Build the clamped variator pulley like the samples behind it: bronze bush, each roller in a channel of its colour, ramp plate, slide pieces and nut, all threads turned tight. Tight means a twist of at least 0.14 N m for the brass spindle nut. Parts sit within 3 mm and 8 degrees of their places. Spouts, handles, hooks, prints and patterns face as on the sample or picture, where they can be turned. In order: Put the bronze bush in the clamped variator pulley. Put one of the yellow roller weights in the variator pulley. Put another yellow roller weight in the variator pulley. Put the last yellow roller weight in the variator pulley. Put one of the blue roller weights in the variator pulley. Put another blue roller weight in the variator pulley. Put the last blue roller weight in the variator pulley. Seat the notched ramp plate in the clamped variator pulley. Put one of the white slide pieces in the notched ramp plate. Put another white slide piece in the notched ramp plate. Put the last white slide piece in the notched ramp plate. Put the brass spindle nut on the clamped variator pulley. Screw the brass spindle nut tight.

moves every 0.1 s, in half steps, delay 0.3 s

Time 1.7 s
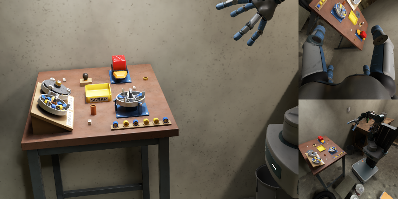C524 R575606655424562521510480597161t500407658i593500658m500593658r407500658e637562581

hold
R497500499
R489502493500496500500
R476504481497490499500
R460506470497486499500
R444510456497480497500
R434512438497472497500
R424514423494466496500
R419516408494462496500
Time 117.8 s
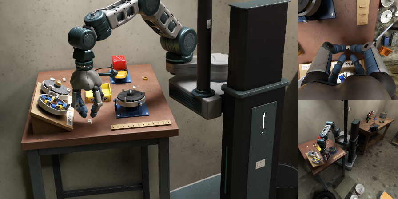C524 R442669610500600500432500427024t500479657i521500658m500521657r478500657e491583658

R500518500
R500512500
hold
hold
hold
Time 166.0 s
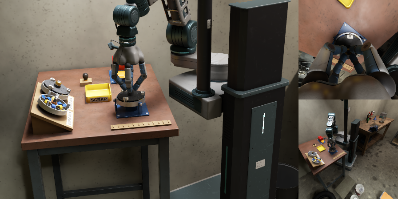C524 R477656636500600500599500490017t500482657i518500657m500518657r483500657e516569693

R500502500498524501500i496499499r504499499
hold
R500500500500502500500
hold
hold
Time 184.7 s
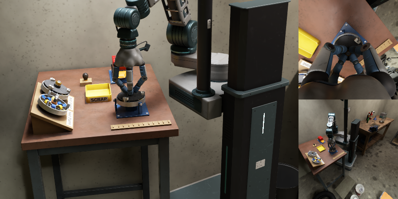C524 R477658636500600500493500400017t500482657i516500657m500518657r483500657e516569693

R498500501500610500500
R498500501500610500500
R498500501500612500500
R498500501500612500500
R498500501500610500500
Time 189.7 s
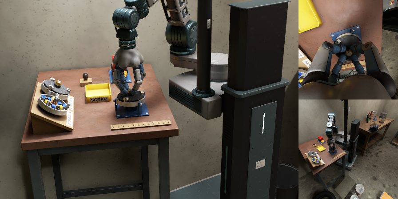C524 R477658636501600500574500433025t500478657i523500658m500522658r478500657e515569693

R500500500501390502500
R500500500500390500500
R500500500500402500500
R500500500500424500500
R500498500500452500500
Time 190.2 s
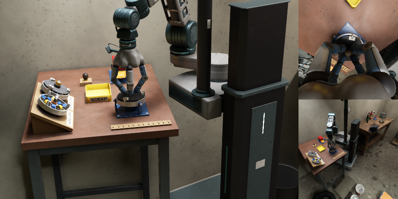C524 R477658636500600500596500529025t500478657i523500658m500522658r478500657e515569693

R501498502500480500500
hold
hold
hold
Rt500504501i495500500m500495500r505500500
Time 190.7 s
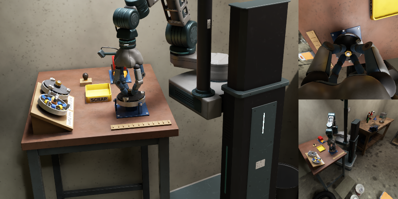C524 R477658636500600500577500564025t500478657i523500658m500522658r478500657e515569693

hold
Rt500505500i494500500m500495500r505500500
Rt500506500i494500500m500495500r499500500
Rt500504500i499500500m500499500
Rt500503498i494500497m500494497r507500497
Rt500506496i490500494m500489494r513500494
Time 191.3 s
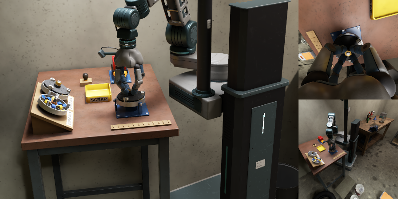C524 R477658636500600500578500563016t500483658i518500659m500518658r479500658e515569693

Rr511500495
R500500500500508500500m500491495r509500496e499510503
R500500500500524500500t500505497e501508504
R500500500498552501500
R500500500500584500500
R500500500500604500500t500506497i489500495m500489495r510500496
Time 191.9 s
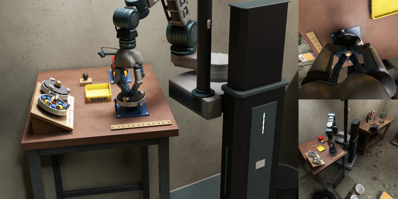C524 R477658636500600500580500560015t500484657i517500657m500517657r481500657e515569693

R500500500500610500500i488500494m500488494r511500495
R499500498500610500500t500507497i487500494m500487494r512500495
R499500498500610500500
R499500498500610500500
R499500498500612500500m501487494
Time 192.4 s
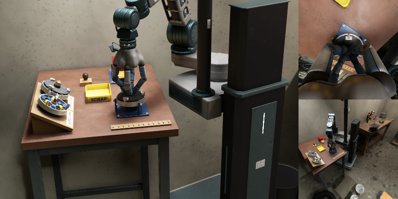C524 R477658636500600500595500470014t500484657i517500657m500517657r481500657e516569693

R497500499500612500500
R497500499500610500500
R497500499500610500500
R497500499500612500500
R498500501500612500500m501488494
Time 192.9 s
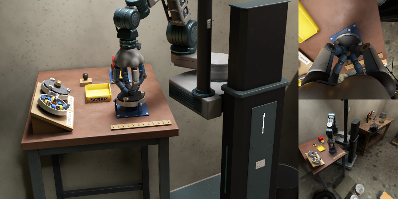C524 R477658636500600500523500403014t500484657i518500658m500517657r482500657e516569693

R498500501500610500500m501488494
R498500501500610500500m502488494
R498500501500612500500m502488493
R498500501500612500500m502488493
R498500501500610500500m502488494
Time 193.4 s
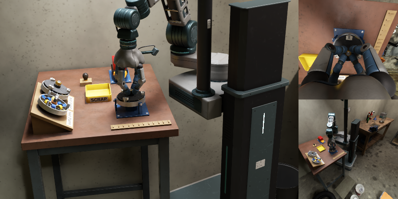C524 R478658636500600500429500430014t500484657i517500658m500517657r482500658e515569693

R498500501500610500500m502488494
R498500501500612500500i487501493m502488494e499508504
R498500501500612500500m502488494
R499500503498610501500m502488494
R498500501500610500500m502488494
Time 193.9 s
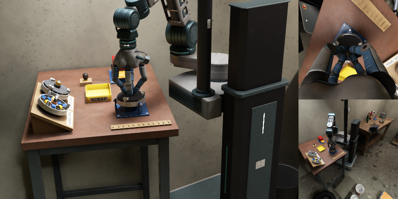C524 R477658636500600500403500525014t500484657i517500657m500517657r481500658e515569693

R499500503500612500500m502488494
R499500503500612500500m502488494
R501500502501610502500m502488494
R500500500501598502500m502488494
R500500500500576500500m502488494
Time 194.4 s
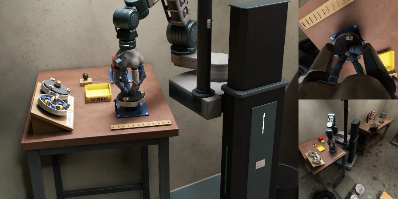C524 R477658636501600500472500596014t500484657i517500657m500517657r481500658e515569693

R500500500500548500500m502488494
R500500500500520500500m502488494
Rt501506497i489501494m502490495r510500495
Rt501505498i491501496m502492497r508500497
Ri490501495m502491496
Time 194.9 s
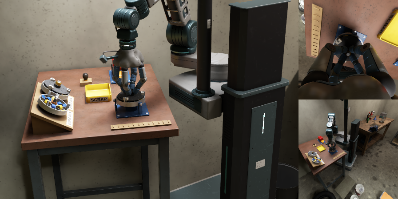C524 R477658636500600500530500595014t500484657i517500657m500517657r481500658e515569693

Rt500502499i495500498m501495498r504500498
Rt500500499i499500500m500500499r501500500
Rt500498500i502500500m500502500r498500500
Rt500496500i504500500m500504500r496500500
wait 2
Rt500498500r500500499
Ri501500500m500501500
R500500500500492500500
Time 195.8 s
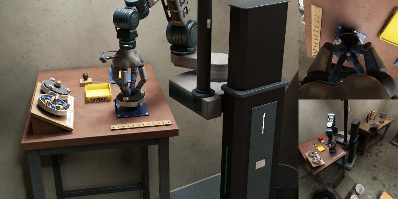C524 R477658636500600500530500595023t500479657i521500658m500521657r477500658e515569693

R500500500500476500500
R500500500500448500500
R500498500500416500500
R501498502500396500500
R501500502500390500500
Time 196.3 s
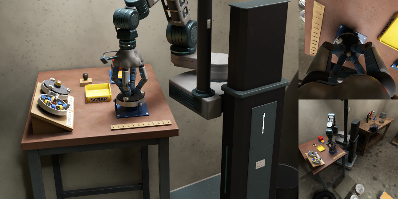C524 R477658636500600500511500599026t500478657i522500658m500522657r478500657e515569693

R500500500500390500500
R500500500500390500500
R500500500500390500500
R500500500500390500500
R500500500500390500500
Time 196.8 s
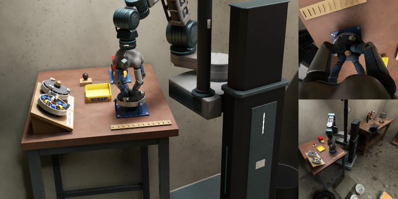C524 R477658636500600500422500563026t500478657i522500658m500522657r478500657e515569693

R500500500500388500500
R500498500500388500500
R500498500500390500500
R500500500500390500500
R500500500500390500500
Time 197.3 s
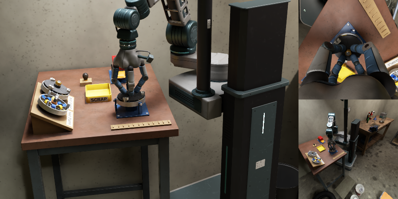C524 R477658636500600500406500465026t500478657i522500658m500522657r478500657e515569693

R500500500500390500500
R500500500502390499500
R501500502500390500500
R502500499500388500500
R502500499500388500500
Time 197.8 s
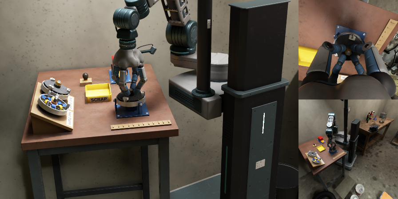C524 R477658636500600500481500402026t500478657i522500658m500522657r478500657e515569693

R500500500500390500500
R500500500500390500500
R500500500501390502500
R502500499501390502500
R502498499500388500500
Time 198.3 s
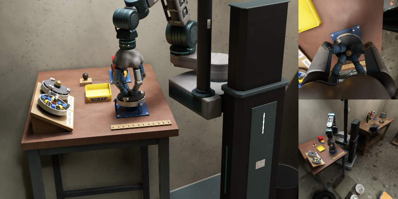C524 R477658636501600500575500433026t500478657i522500658m500522657r478500657e515569693

R500498500500388500500
R498500501500390500500e500508506
R500500500500402500500
R501500502500426500500
R500500500500454500500
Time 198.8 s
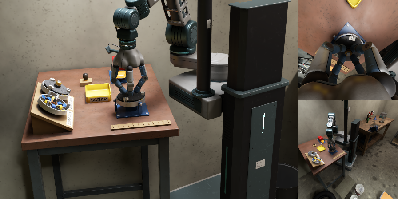C524 R477658636500600500595500530026t500478657i522500658m500522657r478500657e515569693

R500500500500480500500
hold
hold
R500500500500500500500t500504500i494500500m500495500r504500500
hold
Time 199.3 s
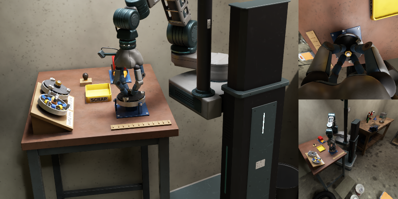C524 R477658636500600500577500564026t500478657i522500658m500522657r478500657e515570693

Rt500505500i494500500m500495500r504500500
Rt500505500i494500499m500500499r504500500
Rt500499500i499500499r502500500
Rt500507496i487500493m500486493r511500494
Rt500515491i476500486m500473486r523500487
Rt500521487i468500478m500466479r531500479
R500498500498502501500t500520488i469500479m500468480r530500480
